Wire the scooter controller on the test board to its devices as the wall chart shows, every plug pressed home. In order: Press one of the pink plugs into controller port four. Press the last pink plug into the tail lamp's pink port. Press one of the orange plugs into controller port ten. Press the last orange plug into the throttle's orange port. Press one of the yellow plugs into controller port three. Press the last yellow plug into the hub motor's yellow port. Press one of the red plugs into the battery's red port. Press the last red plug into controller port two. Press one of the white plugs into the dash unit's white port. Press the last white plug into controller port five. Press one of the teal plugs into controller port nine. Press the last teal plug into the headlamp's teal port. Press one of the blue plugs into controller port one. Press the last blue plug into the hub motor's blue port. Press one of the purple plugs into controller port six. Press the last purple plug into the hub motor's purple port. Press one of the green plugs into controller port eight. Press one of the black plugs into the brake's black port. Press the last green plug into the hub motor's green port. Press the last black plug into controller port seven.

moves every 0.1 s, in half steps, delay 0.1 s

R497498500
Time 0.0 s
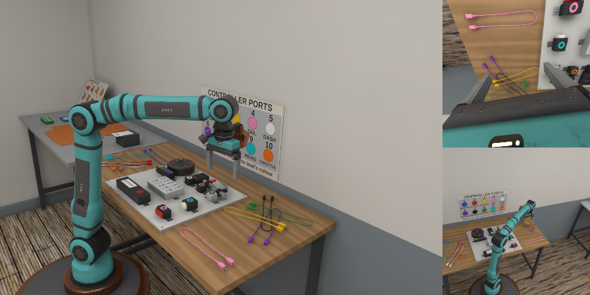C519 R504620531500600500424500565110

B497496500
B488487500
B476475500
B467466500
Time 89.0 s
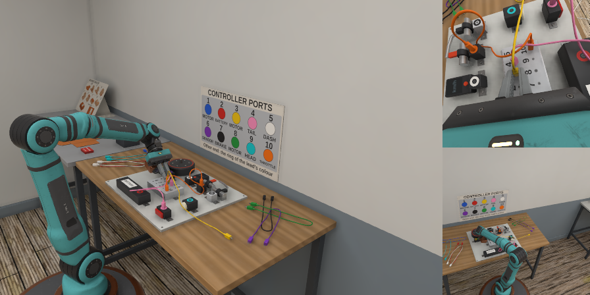C519 R442660603545572447424500435012

hold
hold
hold
R498508499
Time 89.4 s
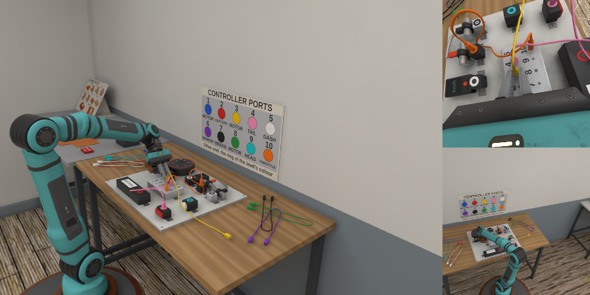C519 R442660603545572447424500435012

R498512499
R498518499
R498520499
R498520499
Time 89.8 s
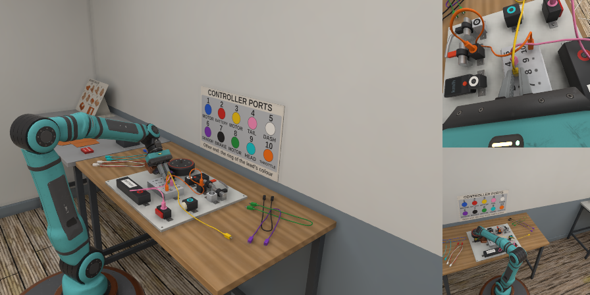C519 R442661603545572447424500435012

hold
R498508499
R498504499
R498498499
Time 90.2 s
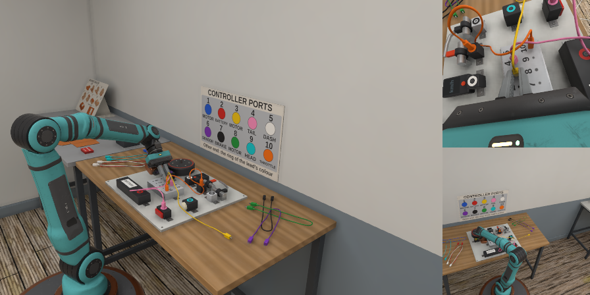C519 R442662603545571447424500436012

R498496499
R498494499
hold
hold
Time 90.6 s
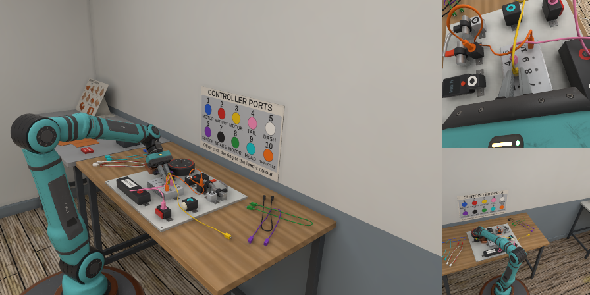C519 R443662603544572447424500436012

R498494499500498500510
R498494499500500500507
hold
hold
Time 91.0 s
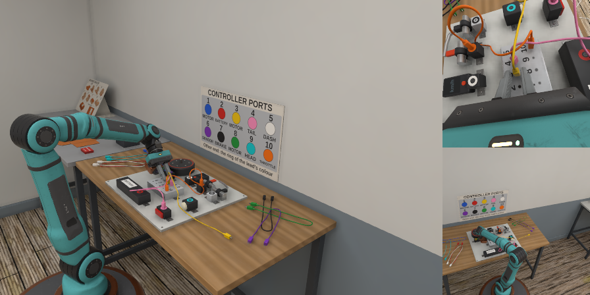C519 R442661604544573448424500435019

R498498499
R496490502
R493478505
R489452509502504501500
R484426513506512502500
